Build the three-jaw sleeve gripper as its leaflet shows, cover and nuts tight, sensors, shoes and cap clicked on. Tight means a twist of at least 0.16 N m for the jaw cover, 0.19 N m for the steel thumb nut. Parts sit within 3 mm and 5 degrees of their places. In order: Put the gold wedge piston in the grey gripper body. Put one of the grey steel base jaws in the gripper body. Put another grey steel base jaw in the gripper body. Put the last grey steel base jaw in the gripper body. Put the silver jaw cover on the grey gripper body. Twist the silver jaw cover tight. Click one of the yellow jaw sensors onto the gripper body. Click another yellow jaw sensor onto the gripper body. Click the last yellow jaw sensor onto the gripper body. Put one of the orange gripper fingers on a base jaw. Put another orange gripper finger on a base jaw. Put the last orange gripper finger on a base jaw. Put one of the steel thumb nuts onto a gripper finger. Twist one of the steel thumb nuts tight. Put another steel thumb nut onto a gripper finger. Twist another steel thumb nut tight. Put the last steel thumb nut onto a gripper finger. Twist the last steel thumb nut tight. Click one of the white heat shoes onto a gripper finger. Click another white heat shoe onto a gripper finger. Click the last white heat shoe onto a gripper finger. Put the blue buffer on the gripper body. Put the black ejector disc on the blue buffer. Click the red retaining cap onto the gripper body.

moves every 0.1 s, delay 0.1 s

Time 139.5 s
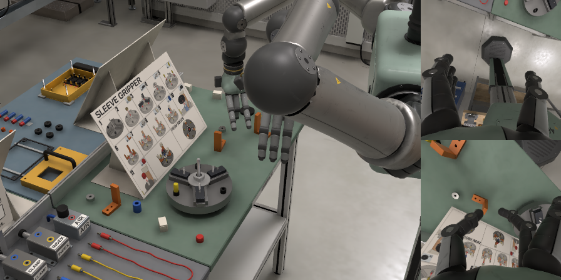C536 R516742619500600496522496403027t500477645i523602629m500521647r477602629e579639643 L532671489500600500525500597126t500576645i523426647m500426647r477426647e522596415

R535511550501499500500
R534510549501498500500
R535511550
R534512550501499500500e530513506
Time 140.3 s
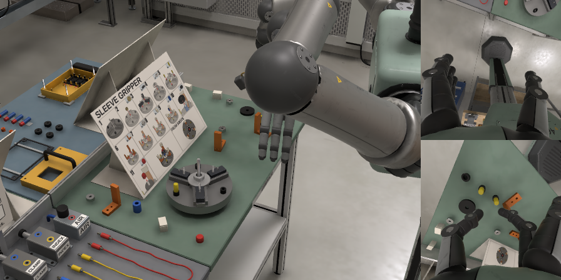C536 R544756662500600497526497404027t500477645i523602629m500521647r477602629e607647650 L533671490500600500525500597126t500576645i523426647m500426647r477426647e522596415

R506515508
R502509501
R501503499
hold
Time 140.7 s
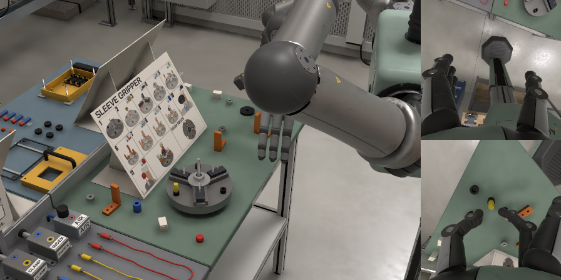C536 R547763667500600497527497404027t500477645i523602629m500521647r477602629e606649649 L532671489500600500525500597126t500576645i523426647m500426647r477426647e522596415

hold
hold
hold
hold
R500498497
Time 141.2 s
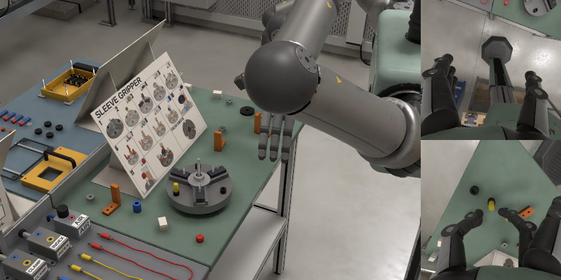C536 R547763667500600497526498404027t500477645i523602629m500521647r477602629e606649649 L532671489500600500525500597126t500576645i523426647m500426647r477426647e522596415

R499498497
hold
hold
hold
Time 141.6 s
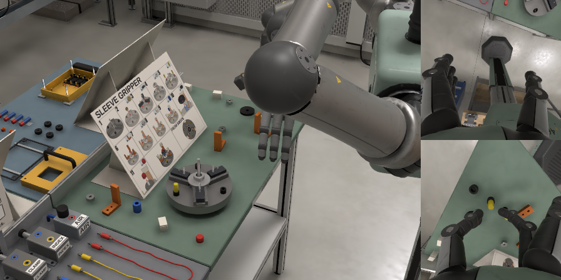C536 R547763667500600497526498404027t500477645i523602629m500521647r477602629e605649649 L532671489500600500525500597126t500576645i523426647m500426647r477426647e522596415

hold
R501499498
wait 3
R501505499501499500500
R501511499
R501513499501500500500
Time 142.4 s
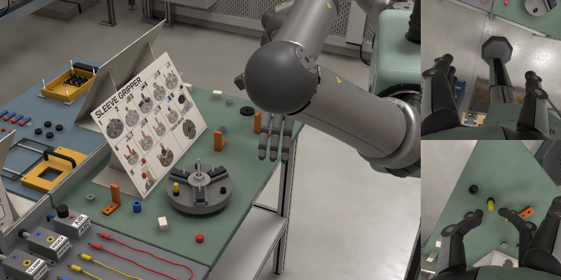C536 R547765666500600498527498404027t500477645i523602629m500521647r477602629e605650649 L532671489500600500525500597126t500576645i523426647m500426647r477426647e522596415

R501511499
R501509498
R500506498t500501500m500498500
R500503499t500504500m500495500
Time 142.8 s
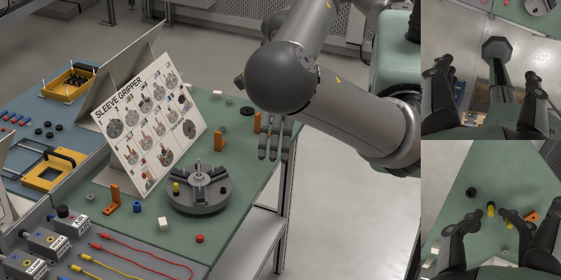C536 R547770666500600499527499404027t500477645i523602629m500521647r477602629e603652649 L532671489500600500525500597126t500576645i523426647m500426647r477426647e522596415

R501501499500501500500
Rt500504500m500495500
R501499499500499500500t500504500m500495500
Rt500504500m500495500
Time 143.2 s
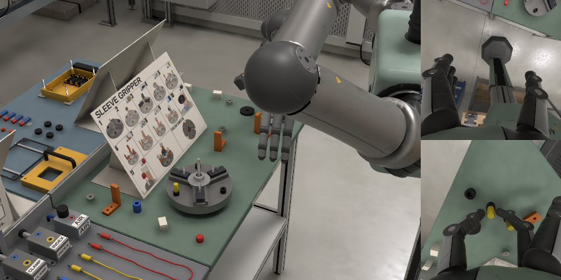C536 R547771666500600498526498404017t500481645i523602629m500516647r477602629e602652649 L532671489500600500525500597126t500576645i523426647m500426647r477426647e522596415

Rt500504500m500495500
Rt500504500m500496500
Rt500499500m500499499
Rt500503499i500499501m500494497r500499500
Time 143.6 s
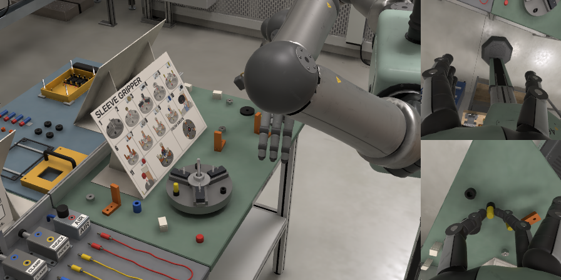C536 R547771666500600498527498404011t500484645i523602629m500512647r477602629e602652649 L532671489500600500525500597126t500576645i523426647m500426647r477426647e522596415

Rt500506497i500496503m500489495r500496503
Rt500508497i500494505m500487495r500494505
Rt500508497i500494505r500494505
Ri500494505r500494505
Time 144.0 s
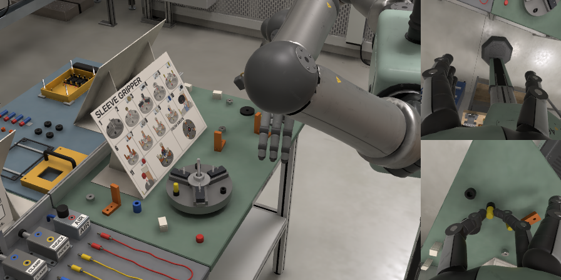C536 R547771666500600498527498404009t500484644i523598633m500511646r477598633e602652649 L532671489500600500525500597126t500576645i523426647m500426647r477426647e522596415

Ri500494505r500493505
Ri500493505r500493504
R500498499r500493504
R500495499r500493504
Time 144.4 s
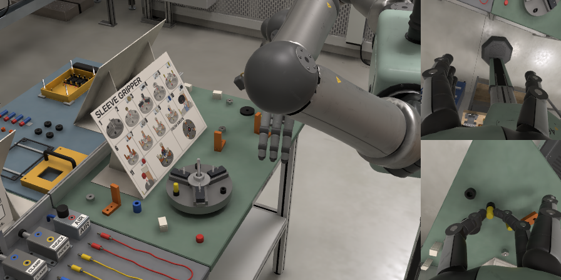C536 R547771666500600498527498404009t500484644i523591639m500511646r477589639e602652649 L532671489500600500525500597126t500576645i523426647m500426647r477426647e522596415

R501492499i500497502r500493504
R501489499i500497502r500493504
R501486499r500493503
R501482499
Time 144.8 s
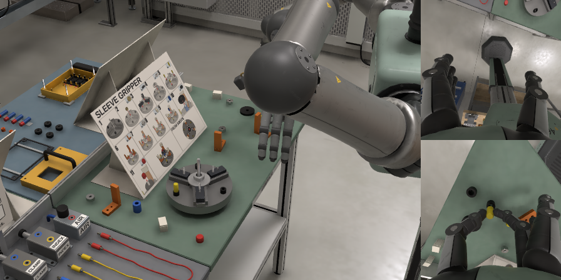C536 R547768667500600498527498404009t500484644i523587641m500511646r477582643e603651649 L532671489500600500525500597126t500576645i523426647m500426647r477426647e522596415

R500478496
R496471486
R492465474500501500500
R488463465
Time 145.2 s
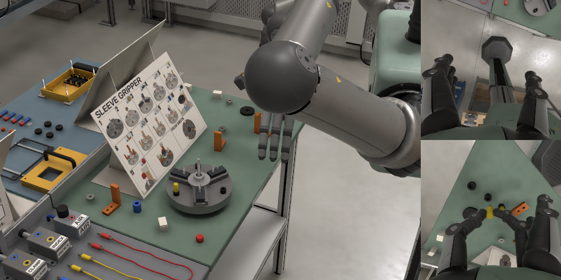C536 R546757663500600499527499404009t500484644i523586642m500511646r477578645e607649650 L532671490500600500525500597126t500576645i523426647m500426647r477426647e522596415

R487468460
R484478453
R482490449
R481497447e472496497
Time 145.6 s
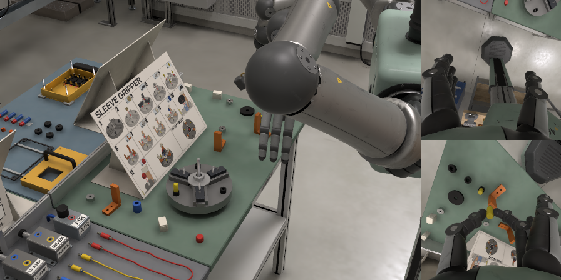C536 R539746645500600499527499404009t500484644i523586642m500511646r477578645e607646650 L532671489500600500525500597126t500576645i523426647m500426647r477426647e522596415

R481500446e467496495
R480500444499501500500e463497493
R481499445e461498490
R481499445
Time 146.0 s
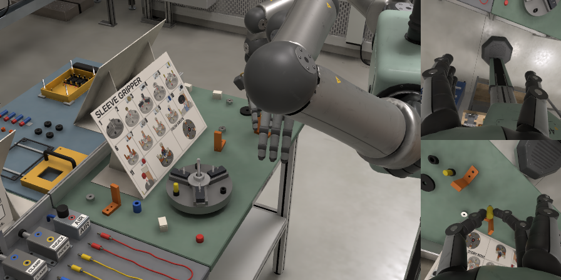C536 R532746624500600499526499403009t500484644i523586642m500511646r477578645e594645648 L532671489500600500525500597126t500576645i523426647m500426647r477426647e522596415

R481500445
R481500445
R482501445500500499500
R481500445e453500475
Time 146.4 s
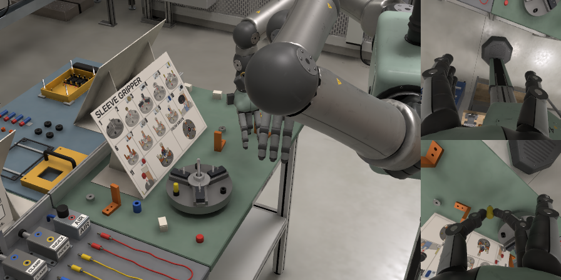C536 R522746598501600499526498403009t500484644i523586642m500511646r477578645e576645641 L532671489500600500525500597126t500576645i523426647m500426647r477426647e522596415

R481500444499501500500e455500469
R481500445
R482501444
R482504445
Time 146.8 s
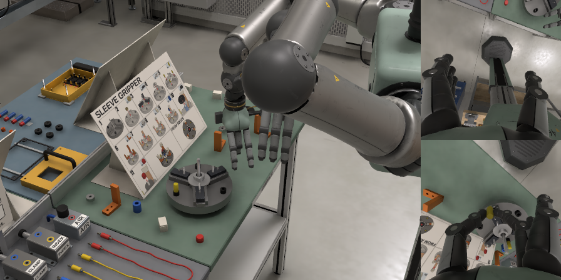C536 R514747574502600498525498403009t500484644i523586642m500511646r477578645e557645629 L532671489500600500525500597126t500576645i523426647m500426647r477426647e521595415

R483509449
R487513460500500501500
R493515475
R497513488e492506488
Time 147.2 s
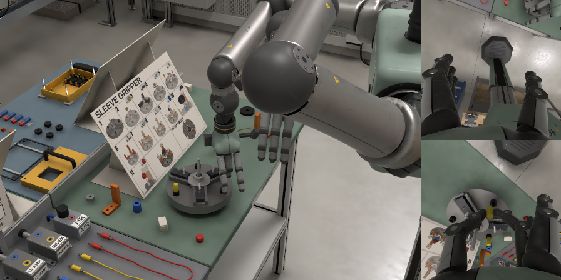C536 R507751556502600498524498403009t500484644i523586642m500511646r477578645e542650613 L532671489500600500525500597126t500576645i523426647m500426647r477426647e521595415

R500509497
R501503501
hold
hold
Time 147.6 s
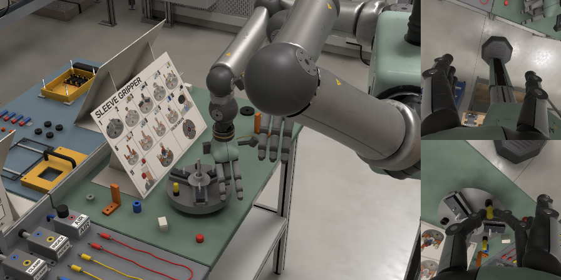C536 R506755553502600498524498403009t500484644i523586642m500511646r477578645e540652610 L532671489500600500525499597126t500576645i523426647m500426647r477426647e522596415

hold
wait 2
R502499501
R502500502t500508497m500490496
hold
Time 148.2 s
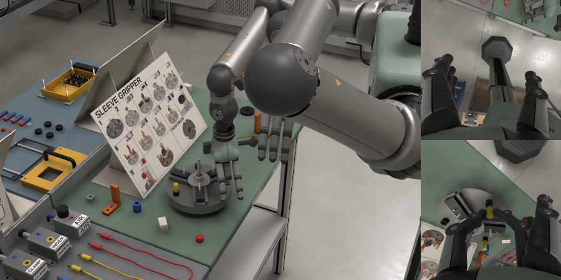C536 R507755553501600498524498403009t500484644i523586642m500511646r477578645e540652610 L532671489500600500525499597126t500576645i523426647m500426647r477426647e522596415

hold
hold
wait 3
R502500501499501500500
R503501501
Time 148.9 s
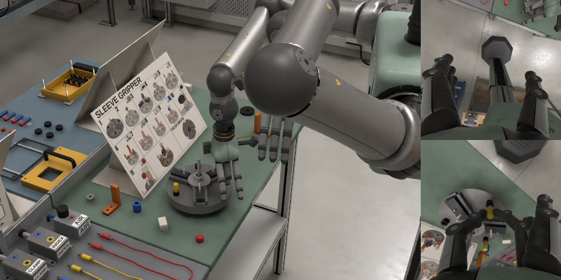C536 R507755553501600498524498403009t500484644i523586642m500511646r477578645e540652610 L532671489500600500525499597126t500576645i523426647m500426647r477426647e522596415

R501503501499500500500
R499505500
R500505500
R501504499
